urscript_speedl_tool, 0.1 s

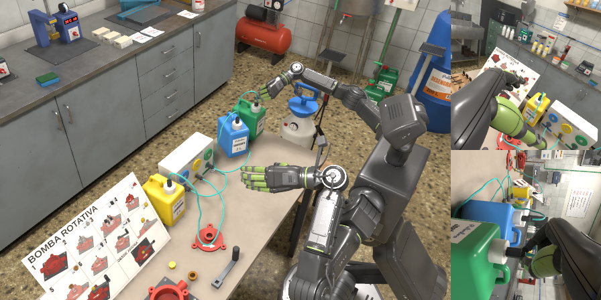R 187 970 1450, -82 56 10, -22 -15 -96, 0, tips 12 42 122, 16 58 126, 6 45 63, -10 42 56, -22 42 51. L 138 774 794, -46 51 73, 88 18 43, 96, tips 15 12 123, 21 -106 124, 4 -106 125, -13 -107 122, -28 -104 102. Base. Camera 1180, 3 66 75, 100 -4 0

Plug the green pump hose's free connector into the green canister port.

speedl(in_tool([-0.041, 0.021, -0.035, 0.00, 0.00, 0.00]), a=5) # right
rq_move(255) # right
set_thumb([0.000, 0.000, 0.000]) # right
set_index([0.000, 0.000, 0.000]) # right
set_middle([0.001, 0.006, -0.011]) # right
set_ring([-0.004, 0.011, -0.006]) # right
set_little([0.000, 0.000, 0.000]) # right
speedl(in_tool([0.000, 0.000, 0.000, 0.00, 0.00, 0.00]), a=5) # left
rq_move(0) # left
set_thumb([0.000, 0.000, 0.000]) # left
set_index([0.000, 0.000, 0.000]) # left
set_middle([0.000, 0.000, 0.000]) # left
set_ring([0.000, 0.000, 0.000]) # left
set_little([0.000, 0.000, 0.000]) # left
set_base([0.000, 0.000, 0.00])
